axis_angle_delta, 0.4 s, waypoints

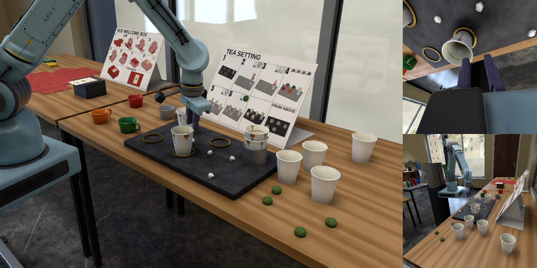R 408 -339 120, 6 11 -99, -40 -91 -12, 24. Base. Camera -364 -899 505, 76 51 -41, 56 -83 -1

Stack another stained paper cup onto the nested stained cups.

position: -0.4 1.0 -0.9; rotation: 0.74 0.51 0.43 0.2
base: 0.0 0.0 0.0
